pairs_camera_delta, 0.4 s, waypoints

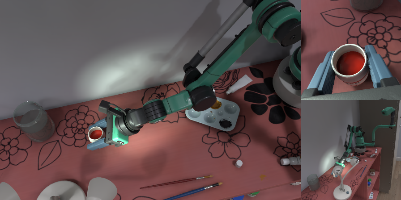R -131 86 671, -78 36 51, -4 -85 53, 36. Camera 641, -6 -53 -85

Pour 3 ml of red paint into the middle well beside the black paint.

position x=+58 y=-27 z=-25 rotation rx=+0.2 ry=+8.1 rz=+6.8 grip=-2
